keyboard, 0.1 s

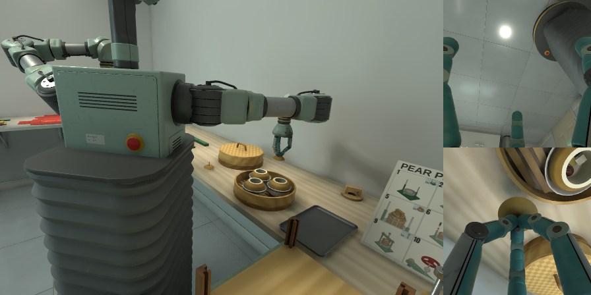R 303 331 988, 1 100 0, -89 1 46, 1, tips 0 -7 147, 8 5 147, -8 4 147. L -497 139 990, 0 100 0, 99 0 -14, 142, tips 0 82 147, 71 -41 147, -71 -41 147. Base. Camera 490, 2 30 95, 100 -5 0

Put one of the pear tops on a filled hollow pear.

R> a4 s22 e1 x1
